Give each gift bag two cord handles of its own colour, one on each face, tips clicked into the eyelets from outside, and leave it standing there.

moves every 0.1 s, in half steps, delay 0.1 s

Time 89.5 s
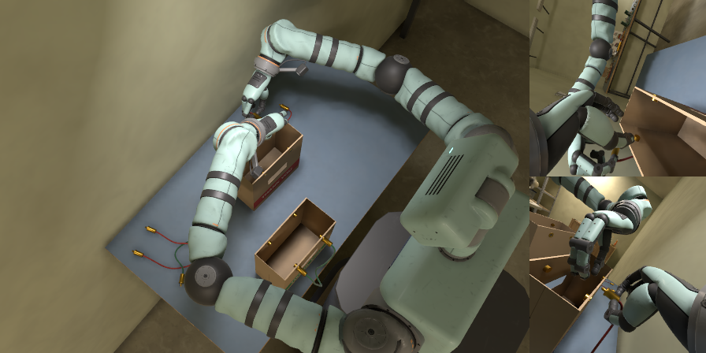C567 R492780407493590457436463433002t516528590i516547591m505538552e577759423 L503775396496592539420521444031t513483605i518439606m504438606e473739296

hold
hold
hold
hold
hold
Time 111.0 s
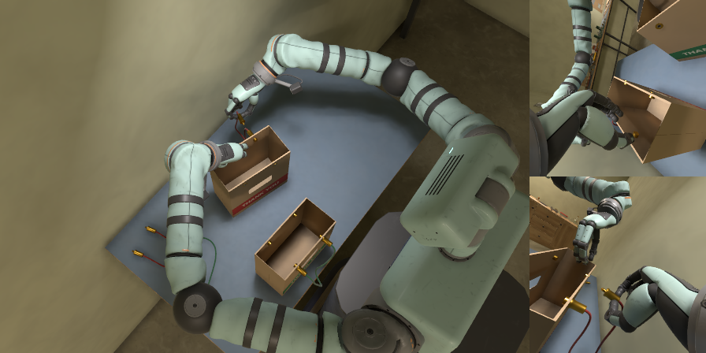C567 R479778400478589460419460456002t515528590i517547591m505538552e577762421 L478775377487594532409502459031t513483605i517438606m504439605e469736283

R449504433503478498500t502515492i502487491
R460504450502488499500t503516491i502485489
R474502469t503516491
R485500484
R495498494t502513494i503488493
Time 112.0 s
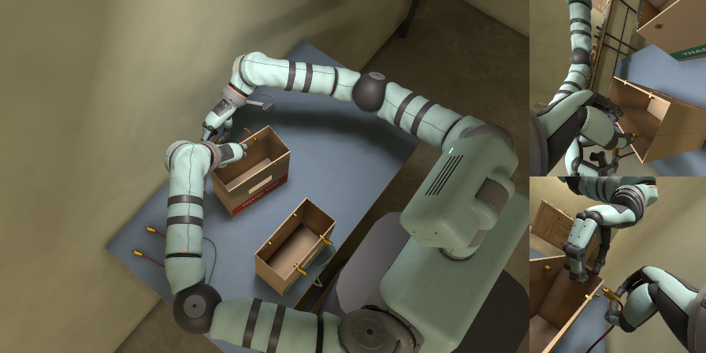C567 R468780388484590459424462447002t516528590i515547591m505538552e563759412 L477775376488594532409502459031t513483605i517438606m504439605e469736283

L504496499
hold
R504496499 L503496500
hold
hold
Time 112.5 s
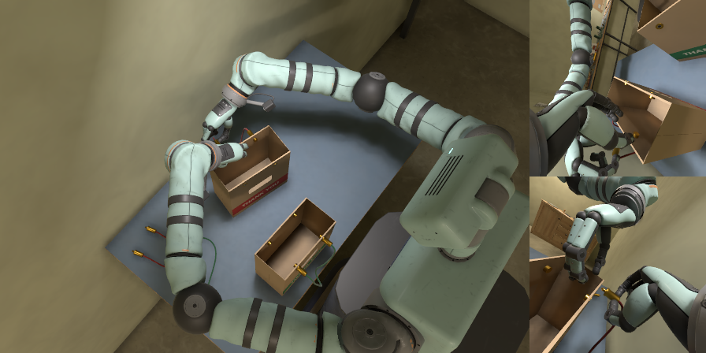C567 R468780388484590459424462447002t516528590i515547591m505538552e563760412 L478775377488594532409502459031t513483605i517438606m504439605e469736284

hold
hold
hold
hold
hold
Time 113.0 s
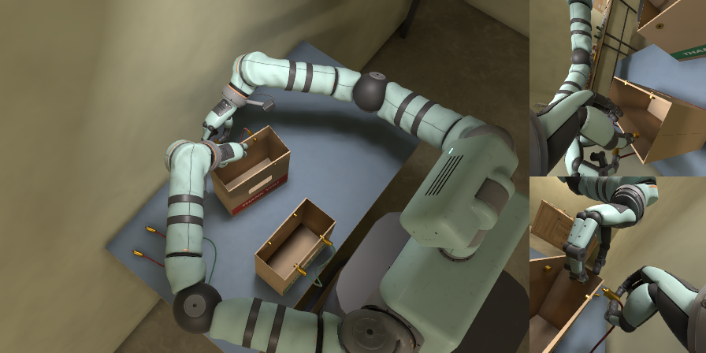C567 R468780388484590459424462447002t516528590i515547591m505538552e563760412 L478775377488594532409502459031t513483605i517438606m504439605e469736284

hold
hold
hold
R502502499501500502500 L503506500
R502508499504500502500 L501518502
R502518499504498502500 L498528504
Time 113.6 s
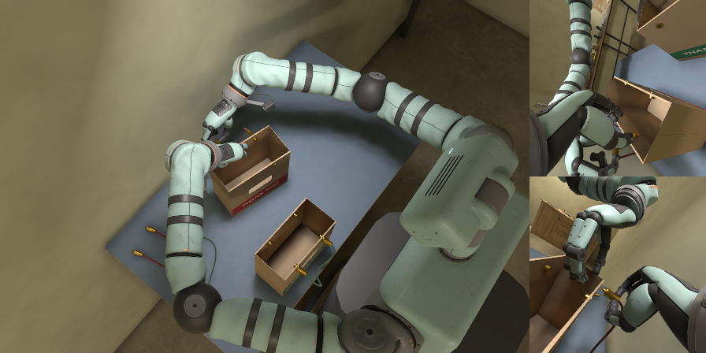C567 R468781388484590460424462446002t516528590i515547591m505538552e563760412 L478776377487594532409502460031t513483605i517438606m504439605e469738284

R500524497504498502500 L496532505
R500522497 L496528505
R504518499501500502500 L500520503
R506510498 L501512504
R505502496 L501504504500500500500
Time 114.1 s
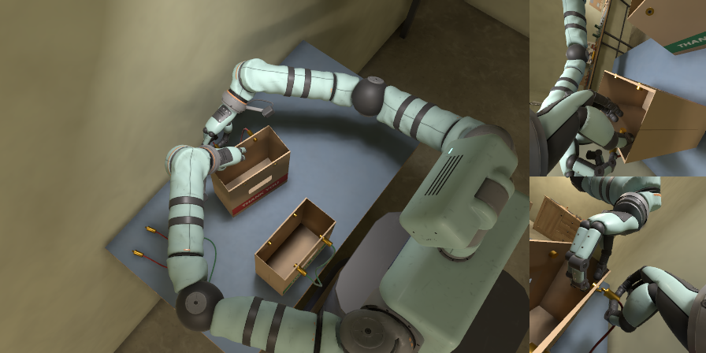C567 R468787388483591462425463445002t516528590i515547591m505538552e563763410 L476784378488594532409502459031t513483605i517438606m504439605e470742286

R505500496 L500500503
R506498495 L498498501
R505496494
R505496494 L503496500
R507496492500504500500e506500508 L501496502
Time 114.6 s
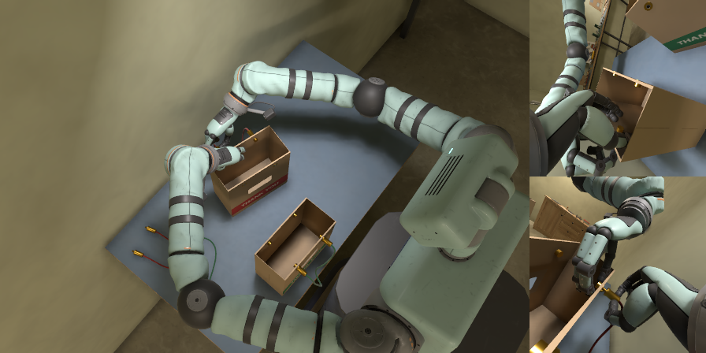C567 R468787387483591462426463445002t516528590i515547591m505538552e564764411 L476785379488594532409502460031t513483605i517438606m504439605e470743286

R508498494500508500500e511502512
R510498493500508500500t501510495i502491495 L500498503
R510496490500508500500t501511495i502490494 Lt498501500m499500500
R509496488500508500500t502513493i502488492 L500500503
R509498488500508500500t503514493i502486491 L498500504t496502500
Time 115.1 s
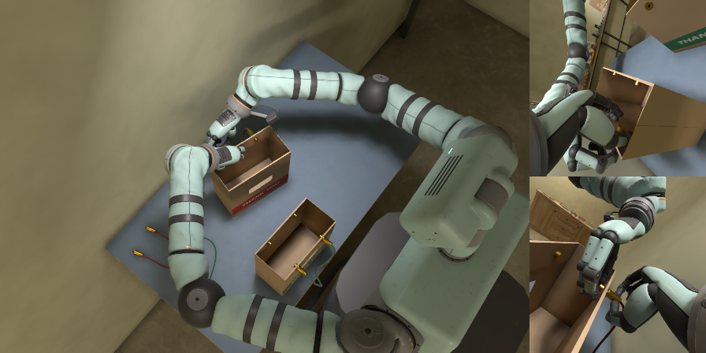C567 R470787386480591463422463450002t513529590i517547592m505538552e568765414 L476785379488594532408502460031t515481604i517438606m505437605e470743287

R508498491500508500500t505515492i502485489 Lt496503500m498501500
R510498493501508502500t506515492i502484489 L496500505t495504500
R510498493500512503500 L495500506m498502500
R510500493498516501500 Lt494505500
R507500492500504500500 Lm498502500
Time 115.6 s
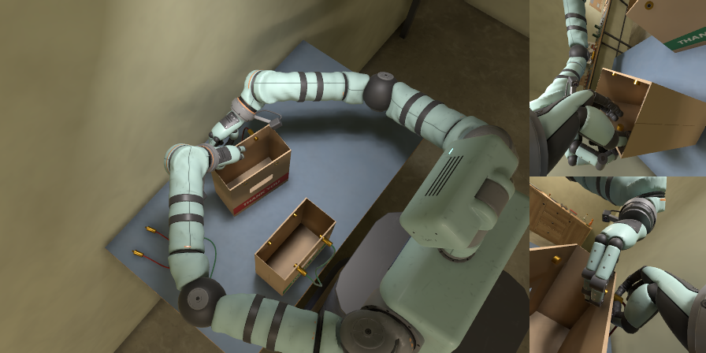C567 R471787386476591465417462458000t511529589i516547591m505538552e572766417 L476785380488594532408502460031t515481604i517438606m504437605e470743288

R504500489500490500500 L497502502t493505500m498503500
R500498487500482500500 L495502504t492505500
R499496486501482502500 L495500506t492506501m498503501
R503496488501496502500 Lt491506501
R507494490501512502500 Lt490506501
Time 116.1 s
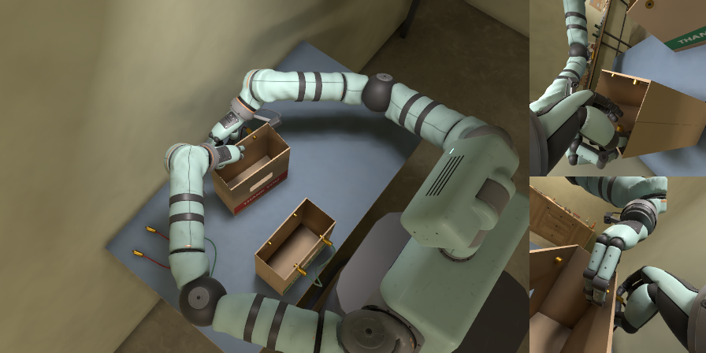C567 R470787385479591463421462452001t511529589i516547591m505538552e569765415 L475785380488594532408502460031t516482604i517438606m503439605e470743288

R510496490 L496500505t489506500
R508498491500504500500 Lt488506499
Lt487506499m499500500
Lt487507499
Lt486507499
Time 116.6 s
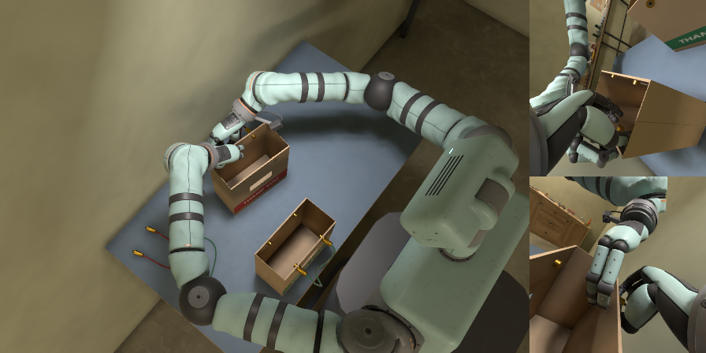C567 R471787385477591464418463457000t511529589i516547591m505538552e571766416 L475785380488594532409502460030t516482605i517438606m503439605e470743288

hold
Lt485507498m499500500
Rt506516491i504483488 Lt484508498
R506498491501498502500i504482487
R506498488501496502500t506517490 Lt484508499
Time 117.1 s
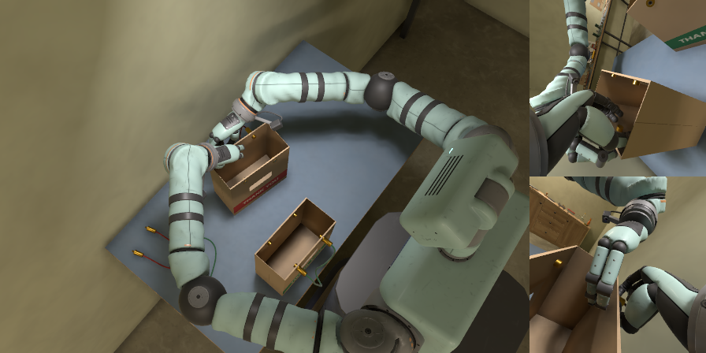C567 R471787385477591464418462457000t510530589i515547591m505538552e571766416 L475785380488594532409502459031t515482604i517438606m503439605e470743288

L495498504t484508499
R506498488500496500500 Lt483508499
L496498505m500499501
R505498486501496502500 L495498506t482508499
hold
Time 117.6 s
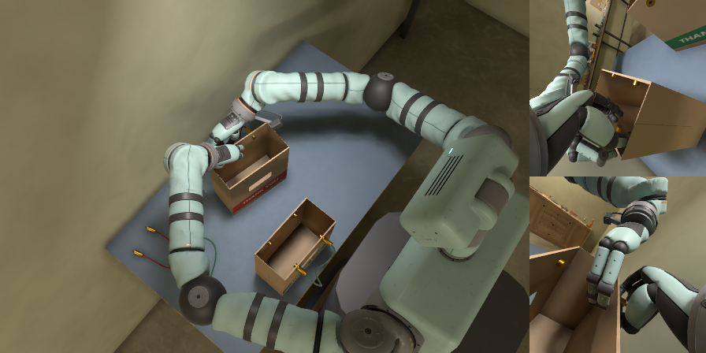C567 R471787385478591464419462455000t509530588i515547591m505538552e570766415 L475785381488594531409502459031t514483604i517438606m503439605e470743288

R504496489
Lt481508498
hold
R506498488
Lt481508498m499498501
hold
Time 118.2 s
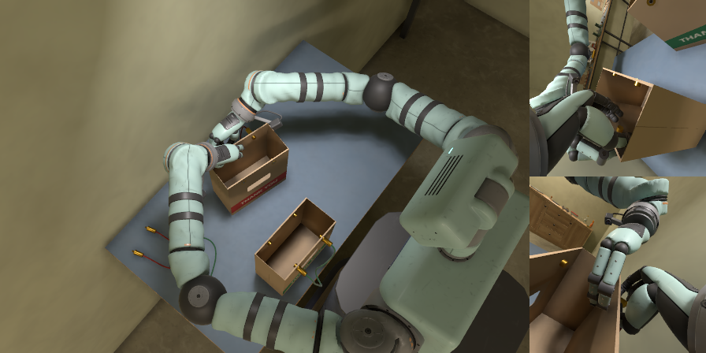C567 R471787385478591464419462455000t509530588i515547591m505538552e570766415 L475785381488594531409502459031t513483605i517438606m503439605e470743288

Lt481508497
R504498489 Lt481508497m499498500
R504498492502496499500 L500498503501498502500
R504496495503490500500t506513494i503486491 L503498500501494502500t481508497m499498500
R502496496501488502500t502505498i501495497 L502496499501492502500
R502498496501488502500t499500500i500499500 L502496499501492502500
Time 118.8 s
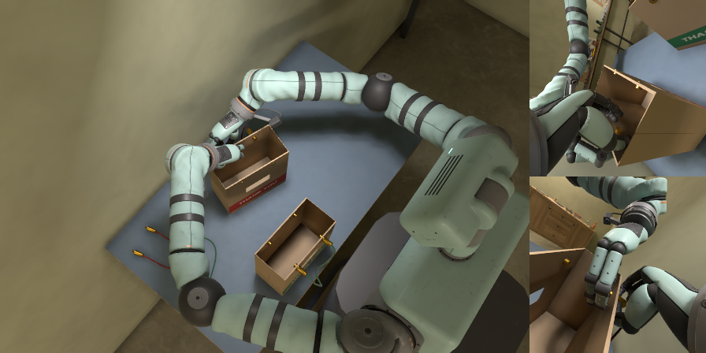C567 R471787385480591463422462450002t510529588i515549592m505538552e569765414 L475785380486594531411502454035t506486604i517438606m503438605e470743287

R503500498501492502500t499499500i500501500 L502494499t488505498
R504500499500494500500i500499500 L502494499500498500500t492503499
R503498498t500499500i500499499 L503494500500498500500t494501499
Rt499496500i500502499 Lt497499500m501501500
Rt501492502i499506498m500499504 L502496499t499498500
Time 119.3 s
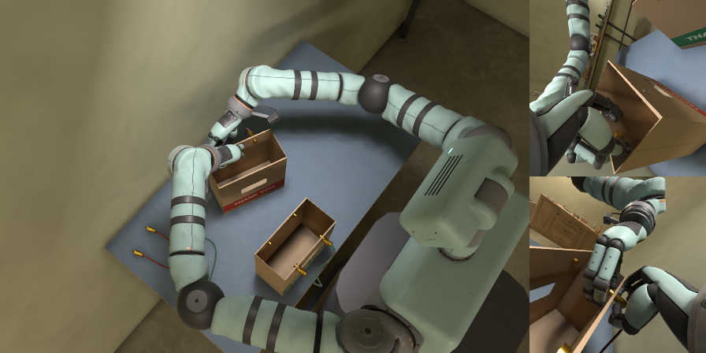C567 R470787385482591462424463447005t509527589i515551592m505538552e567765413 L476785380486594530412502452038t501489603i517438606m503437605e470742286

Rt504491502i500507498m500498506 Lt501497501
Rt504497501i499507499m500499507 Lt503496501
R503494498t504501500m500500506 Lt505496501
R502486499t502503500i500503501 L503488498t507496501
R501476502m500500503 L506478495t507497501
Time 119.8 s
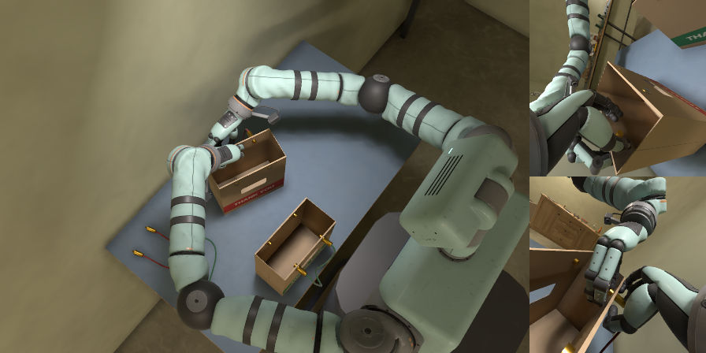C567 R470786385482591462424463447014t514522590i514559591m505537561e567764413 L476784380485594531412502452033t508484605i517438606m504438605e470742286

R501460502i500498501 L510464490t506498500
R501450502 L510454487e498472494
R503450500i500497500 L509454488
R503458500 L510462490
R502478499 L505476494
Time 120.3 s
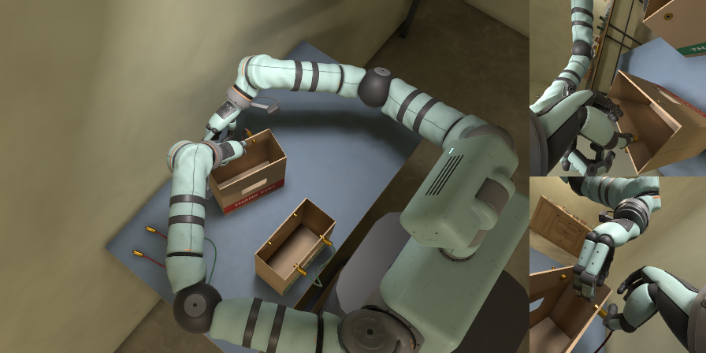C567 R470776386482591462424463447012t514523590i514557591m505536562e566758415 L478774378485594531412502452032t512483605i517438606m504438605e469736283

R502490499
hold
hold
hold
Lt500503500i500496500m500504498
Lt501512501i499487501m500514489
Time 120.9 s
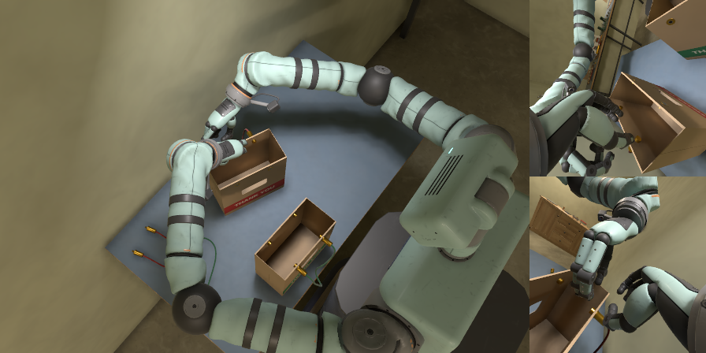C567 R470775386482591462424463447011t514523590i514556591m505536562e566758415 L478773377486594531412502452032t512483605i517438606m504439605e469735283

Lt501521500i497479500m501524472
Lt501524499i496478498m501520465
Lt500518498i496485497m501511469
Lt500510498m501502483
Li499497499m501501493
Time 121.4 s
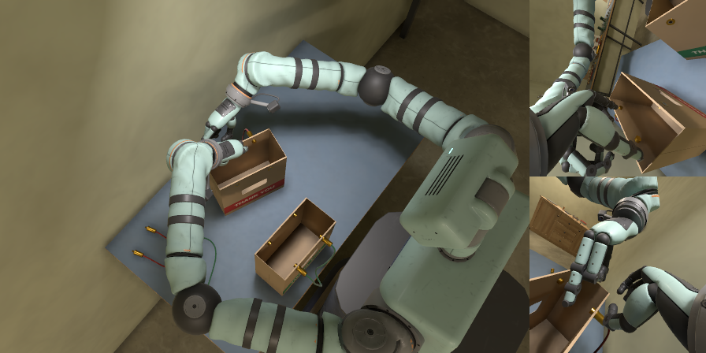C567 R470775386482591462424463447011t514523590i514556591m505536562e566758415 L477773377486594531412502452057t513508604i513413604m505463567e469735283

Lm500500497
hold
Rt501498503i500503505m500500504 Lm500500499
Rt501489511i500513512m499502518
Rt500477514i501525513m498520535
Rt501473510i502526508m498547538
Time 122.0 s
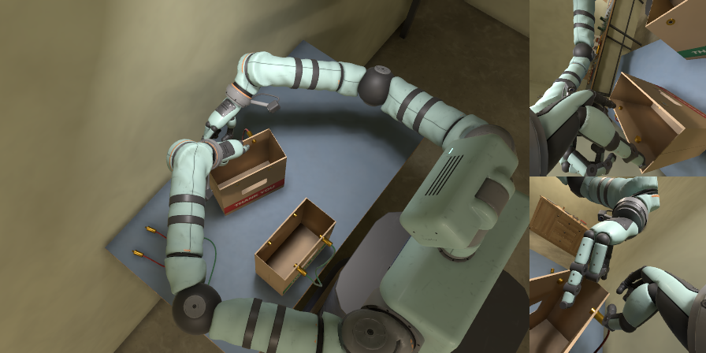C567 R470775386482591462424463447021t515517597i514564600m505536573e566758415 L477773377486594531412502452060t513510603i513411604m505463562e469735283

Rt499477503i504520501m499546525
Rt498487500m500533510
Rt498493499m500518500
hold
Rm500505499
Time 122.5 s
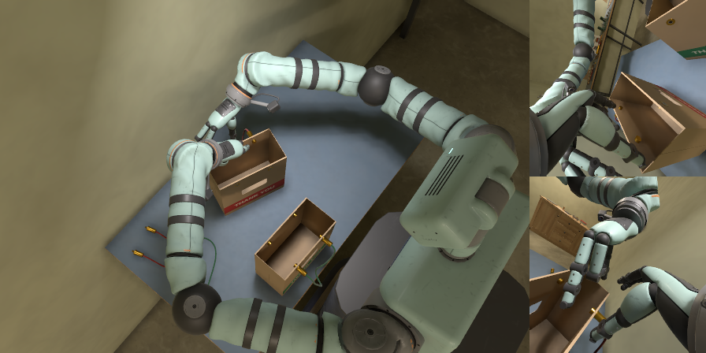C567 R470775386482591462424463447081t513490604i518587605m503587606e566758415 L477773377486594531412502452060t513510603i513411604m505463562e469735283

hold
Rt500507501i500498500m500497500 L503498498t500498501i500502501
Rt500513501i500492500m500491500 L502500489500494497500t500493501i500508501
Rt500515501i500489500m500487500 L499502478501484494500t500490498i500511497
Rt499513500m500488500 L496502465504476492500t500488494i500511493
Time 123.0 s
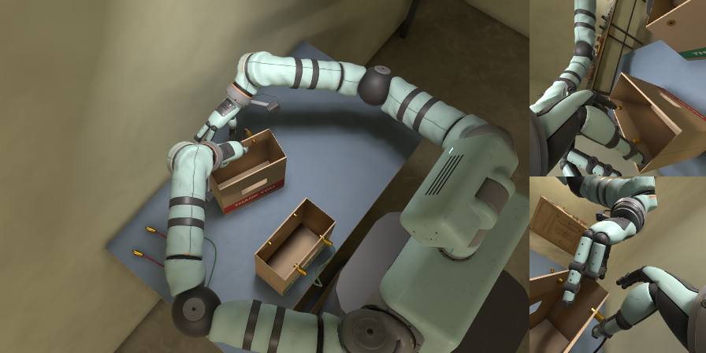C567 R470775386482591462424462447064t513502605i518577606m503580605e566758415 L477774374486594530416505445049t512504603i513421604m505463562e468736280

Rt499512500i500491499m500488500 L495504456506470488500i500512487
Rt500513500i500488500m500488500 L494508452506468488500i500510489
Rt500508500i500488500m500488500 L494508452506468488500t497502492i501510493
Rt500506500i500495500m500495500 L495506454508468487500i501510498
Ri500495500m500495500 L495508454508468487500t498501487i501511500e506492438
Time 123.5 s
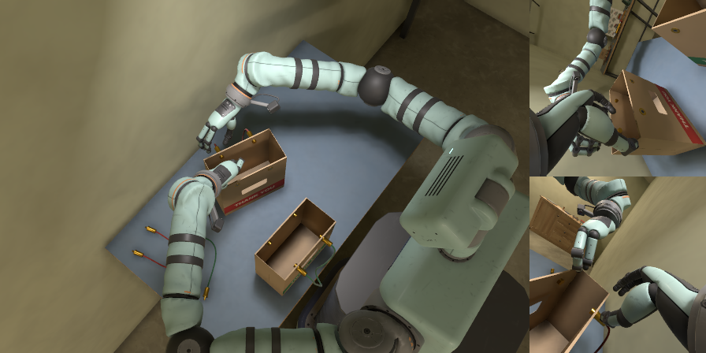C567 R470775386482591462424463447037t513516605i518564605m503565605e566758415 L475777362487594532438518424030t513494597i514438592m505463562e467736261

Rt500503500m500499500 L494508452507466490500t500494492i501505500
Rt501514497i500490498m500495499 L495506454508466491500t501489495i501504500
Rt500502500i500498500m500499500 L496508452510468490500t501489497i500502500
Rt500498500i500501500m500499500 L494510452511468492500t501492499
L485512457510468493500t500496499i500502499
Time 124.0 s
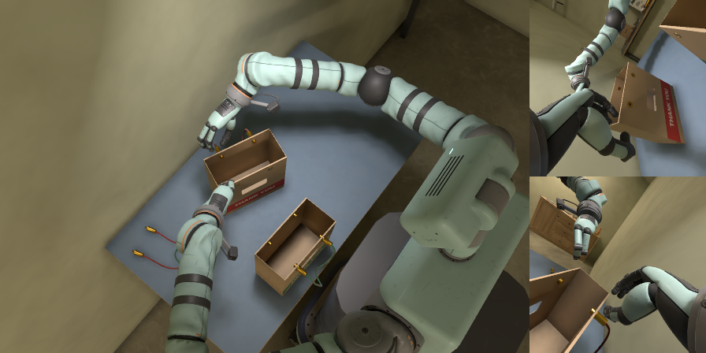C567 R470775386482591462424463447029t513520604i518560605m503562605e566758415 L472780349485592536467530410016t514482591i514443592m505463562e471732243

L473518461508466494500t500495498i501508496m500500499
L456526465505466494500t500499500i500500499m500500501
L443534468504466495500t500498500i500500501m500500501
L431538472500464497500t501494498i501504499m500500499
L425540474499464498500t500498500i499498501m499500500
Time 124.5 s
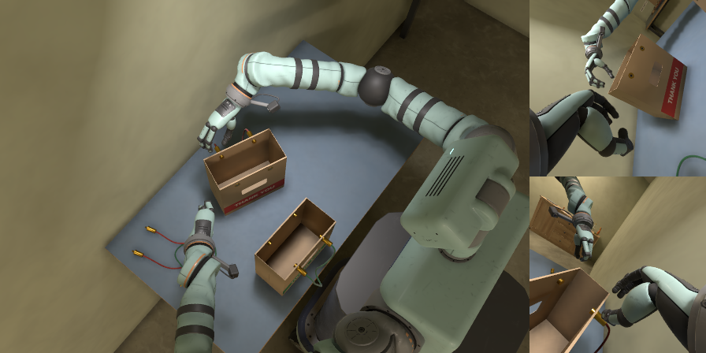C567 R470775386482591462424463447032t513517604i518561605m503562605e566758415 L459788340479592534496534406010t514478590i515446591m505463562e475735234

L431538475500464497500m499500500
L442536476498464497500m500500501
L460530477495464496500i500498501
L476524478494464495500
L490520480495464494500
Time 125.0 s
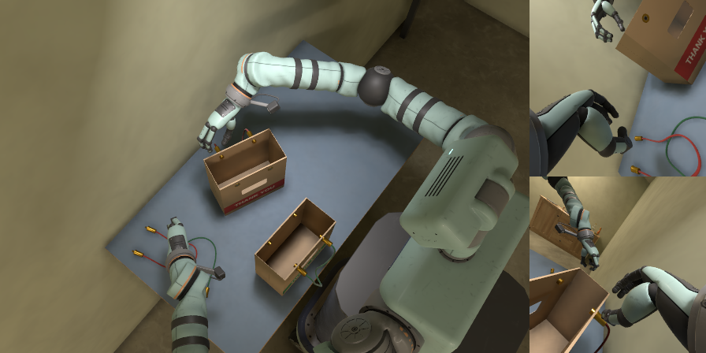C567 R470775386482591462424463447032t513517604i518561605m503562605e566758415 L444798333474594523529531409010t514477590i515444592m505463562e476745232

L501516482494464492500
L505514481494464492500
L505514481494466492500
L505514481493466490500
L505516481494466489500
